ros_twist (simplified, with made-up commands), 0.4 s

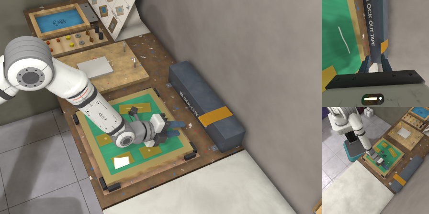R 771 219 92, 84 36 -39, 36 15 92, 32. Base. Camera 641 -498 990, 6 67 -74, 100 -6 3

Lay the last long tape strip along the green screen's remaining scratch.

twist: {linear: {x: 0.092, y: 0.040, z: -0.008}, angular: {x: 0.03, y: -0.08, z: 0.00}}
gripper: {position: 0.032}
cmd_vel: {linear: {x: 0.000, y: 0.000}, angular: {z: 0.000}}
